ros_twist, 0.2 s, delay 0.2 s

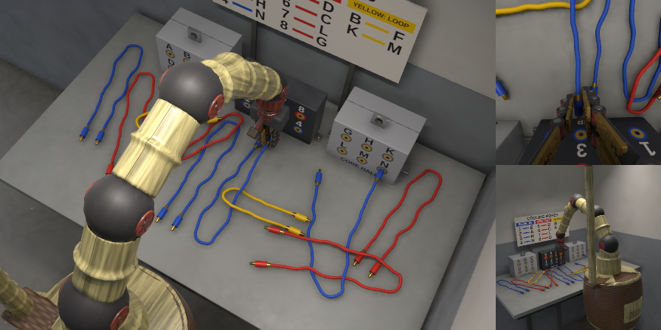R 691 -24 56, 8 0 -100, -2 100 0, 15. Base. Camera -112 -385 1450, 44 23 -87, 50 -86 2

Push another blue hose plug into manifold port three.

twist: {linear: {x: 0.067, y: 0.010, z: 0.010}, angular: {x: 0.04, y: 0.00, z: 0.02}}
gripper: {position: 0.000}
cmd_vel: {linear: {x: 0.000, y: 0.000}, angular: {z: 0.00}}
